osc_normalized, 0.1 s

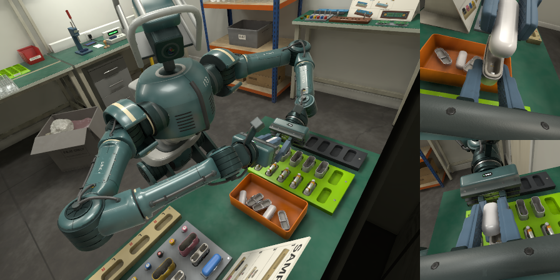R 393 30 184, 0 94 -35, 100 0 1, 21. L 394 35 117, 0 -95 -31, -100 0 -1, 21. Base. Camera 667 -430 643, -59 50 -63, 73 67 -15

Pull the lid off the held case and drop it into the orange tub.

[-0.014, -0.162, 0.029, -0.024, -0.002, 0.000, 1.00, 0.000, 0.000, 0.000, 0.000, 0.000, 0.000, 0.99, 0.000, 0.000, 0.000]
